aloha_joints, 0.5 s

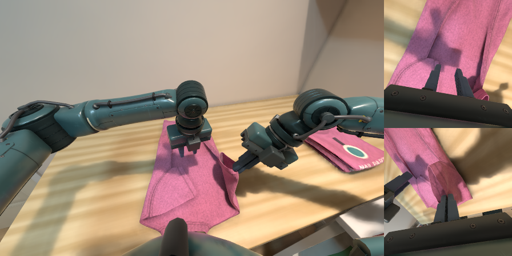R joints 115 70 -109 137 -72 60 -99, 325 -152 892, 8 48 -88, -30 -83 -48, 3. L joints 87 11 -81 102 77 -101 103, 415 -23 866, 21 4 -98, 23 -97 1, 32. Torso joints 264. Base. Camera 115 -8 1203, 78 -7 -63, -9 -100 0
[1.521, 0.185, -1.422, 1.782, 1.341, -1.755, 1.793, 0.29, 2.015, 1.227, -1.906, 2.389, -1.257, 1.041, -1.723, 0.02, 0.264, 0.000, 0.000, 0.000]

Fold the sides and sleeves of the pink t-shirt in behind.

[1.524, 0.204, -1.502, 1.920, 1.429, -1.687, 2.012, 0.29, 2.046, 1.223, -1.946, 2.390, -1.255, 1.026, -1.728, 0.05, 0.265, 0.000, 0.000, 0.000]
